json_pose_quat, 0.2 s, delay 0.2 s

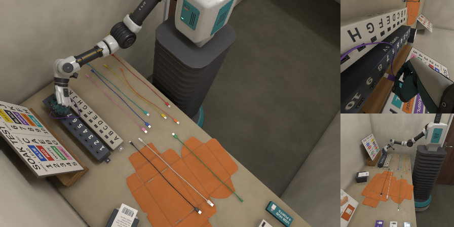R 701 -223 937, 83 -9 -56, 2 99 -13, 0, tips 17 36 107, 19 50 108, 6 45 65, -10 42 58, -22 41 53. Base. Camera 737 414 2041, -36 -21 -91, -69 72 11
{"arm": {"position": [0.701, -0.223, 0.937], "rotation": [0.467, -0.020, 0.882, -0.063], "gripper": 0.000, "thumb": [0.017, 0.036, 0.107], "index": [0.019, 0.050, 0.108], "middle": [0.006, 0.045, 0.065], "ring": [-0.010, 0.042, 0.058], "little": [-0.022, 0.041, 0.053]}, "base": [0.000, 0.000, 0.000]}

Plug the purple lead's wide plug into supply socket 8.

{"arm": {"position": [0.702, -0.222, 0.930], "rotation": [0.488, 0.032, 0.864, -0.121], "thumb": [0.018, 0.041, 0.105], "index": [0.020, 0.045, 0.105], "little": [-0.021, 0.041, 0.053]}}
